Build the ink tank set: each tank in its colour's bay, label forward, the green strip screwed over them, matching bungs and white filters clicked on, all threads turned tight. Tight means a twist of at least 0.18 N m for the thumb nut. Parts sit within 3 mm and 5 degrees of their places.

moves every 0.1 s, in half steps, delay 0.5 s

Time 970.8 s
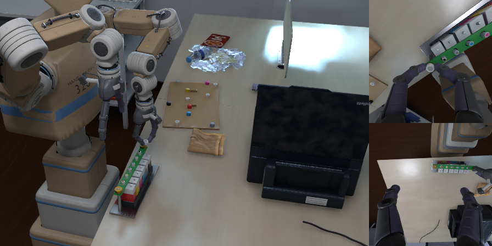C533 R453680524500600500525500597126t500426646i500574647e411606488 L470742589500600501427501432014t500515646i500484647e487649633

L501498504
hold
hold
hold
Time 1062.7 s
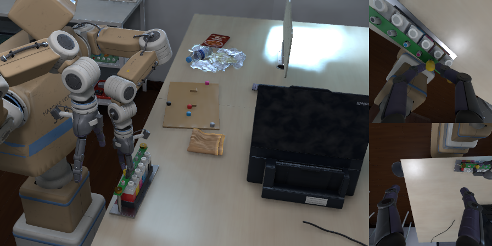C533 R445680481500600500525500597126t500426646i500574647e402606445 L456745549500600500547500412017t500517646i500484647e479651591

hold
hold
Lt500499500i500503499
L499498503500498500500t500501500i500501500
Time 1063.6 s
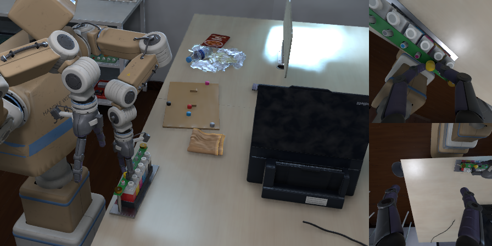C533 R445680481500600500525500597126t500426646i500574647e402606445 L456747549500600500547500412017t500517646i500484647e479653590

L533482588500474500500t500501500i500499500
L538496602500470500500
L539500604500466500500
L539500604500462500500
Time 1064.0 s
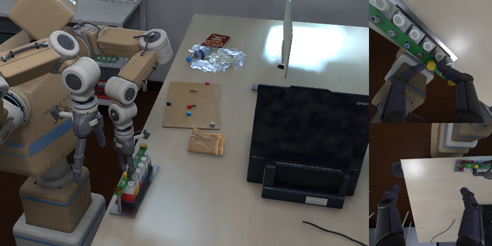C533 R445680481500600500525500597126t500426646i500574647e402606445 L457744551500600500551500414025t500521646i500479647e480652591

L538500602501460502500
L538500602501460502500
L540502603502458499500
L539508601502454499500e479506607
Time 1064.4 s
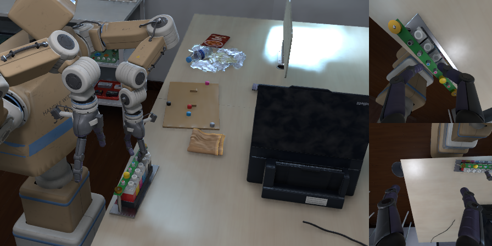C533 R445680481500600500525500597126t500426646i500574647e402606445 L464741569500600500566500425029t500523646i500477647e485645607

L537514600502452499500e472510607
L538518599500452500500
L537522598500452500500
L537524598502452499500
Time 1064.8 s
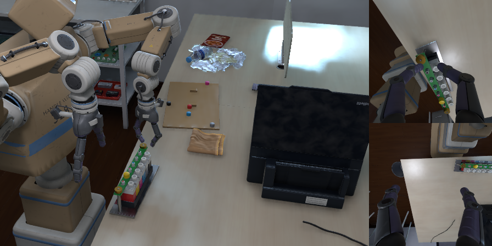C533 R445680481500600500525500597126t500426646i500574647e402606445 L473741590500600499585500448029t500523646i500478647e487647632

L537522598502450499500
L538522599502450499500
L538522599502452499500
L537522598502454499500
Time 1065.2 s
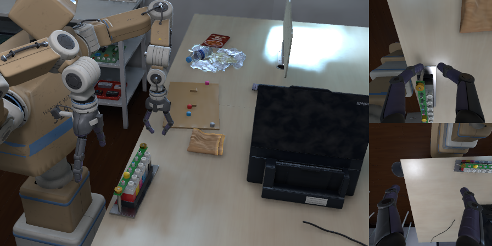C533 R445680481500600500525500597126t500426646i500574647e402607445 L481745612500600499598500480029t500523646i500478647e480649656

L539522596502454499500
L537522593502456499500
L538522595502456499500
L538520595502460499500
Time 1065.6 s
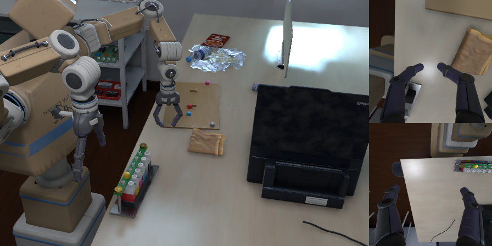C533 R445679481500600500525500597126t500426646i500574647e402606445 L490751633500600499599501517029t500523646i500478647e470655673

L537520598502462499500
L539520596501464497500
L536520589501468497500
L530516576503472498500
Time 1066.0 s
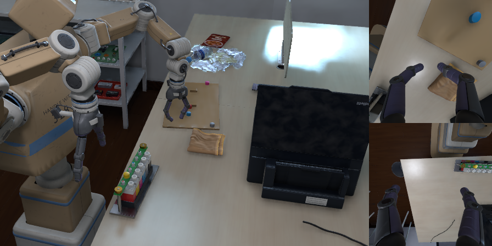C533 R445679481500600500525500597126t500426646i500574647e402606445 L498756653499600499588501548029t500523646i500478647e462659681

L524510559503476498500
L511504528502486499500
L503500508
hold
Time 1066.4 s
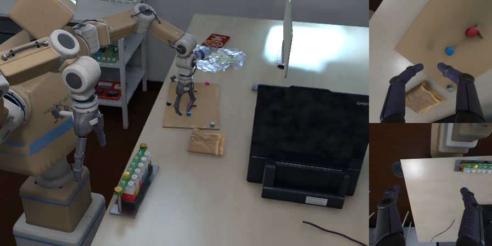C533 R445679481500600500525500597126t500426646i500574647e402606445 L506761674499600499571501571029t500523646i500478647e461662682

hold
hold
hold
L497494495
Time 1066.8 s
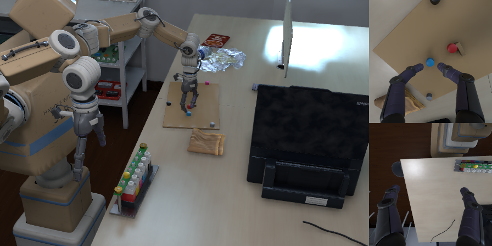C533 R445679481500600500525500597126t500426646i500574647e402607445 L510764685500600500560501580029t500523646i500478647e464665679

L497494492
hold
hold
hold
hold
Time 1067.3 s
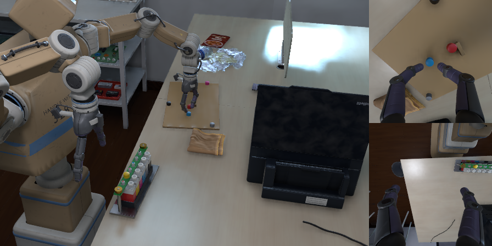C533 R445679481500600500525500597126t500426646i500574647e402606445 L511764685500600500560500580029t500523646i500478647e464665679

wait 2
L497512499
L497524502
L497526502
L497516499
L496506498
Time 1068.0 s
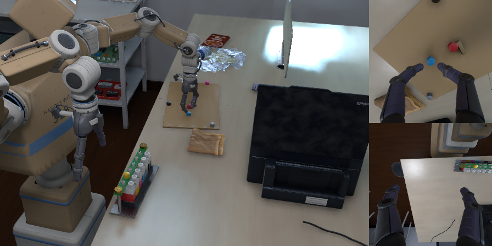C533 R445679481500600500525500597126t500426646i500574647e402606445 L511764684500600500560500580029t500523646i500478647e464665679

hold
hold
hold
L500496500t500495500i500506500
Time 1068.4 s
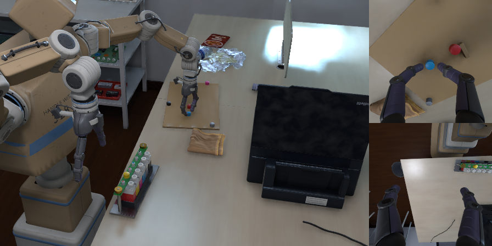C533 R445679481500600500525500597126t500426646i500574647e402607445 L511769685500600500560500580029t500523646i500478647e465667678

L500496500500502500500
L497496499500504500500t500495500i500506500
L496496498500504500500t500495500i500506500
Lt500495500i500506500
L499496498500504500500t500497499i500505498
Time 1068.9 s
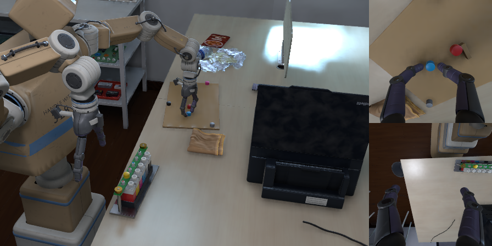C533 R445679481500600500525500597126t500426646i500574647e402607445 L511770685500600500560500580028t500523646i500478647e466668677

Lt500497498i500506497
L497492495502504499500
L489476479502514499500i500505498
L480462458499524498500
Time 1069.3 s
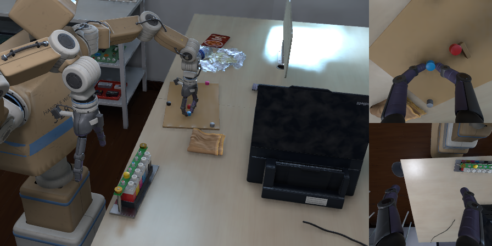C533 R445679481500600500525500597126t500426646i500574647e402606445 L511770685500600500562500578018t500517647i500483647e466668677

L468460433500530500500
L459464412500534500500
L456464400500540500500
L456466400498542501500
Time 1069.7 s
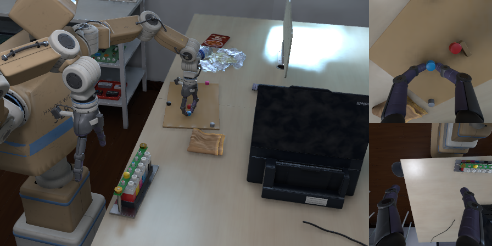C533 R445679481500600500525500597126t500426646i500574647e402607445 L511769684500600500565500576017t500518646i500484647e466667677

L455468398499546503500
L454468396499550503500
L456466395498552501500
L455468398498552501500e539482468
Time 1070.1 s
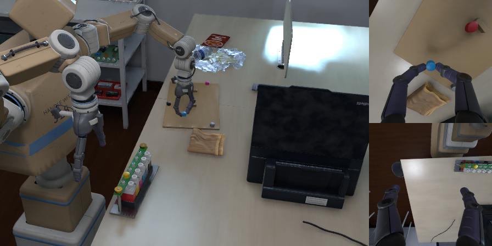C533 R445679481500600500525500597126t500426646i500574647e402607445 L504761669501600500581499559017t500518646i500484647e460663682

L455468398499552503500e547480455
L455468398499554503500e552482445
L455468398498556501500e553478435
L456466400498554501500
